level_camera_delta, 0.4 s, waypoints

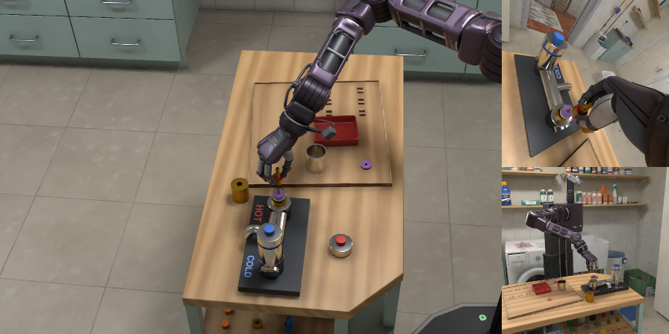R -11 1183 1122, 0 100 0, -86 0 -50, 16, tips 13 24 104, 20 53 105, 5 52 105, -8 33 50, -18 33 45. Base. Camera 1319, -4 72 70, 100 6 0

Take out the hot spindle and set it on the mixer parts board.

R499511568500551500485t501512497i499494498m500495498r500501498l500501498 B500500500
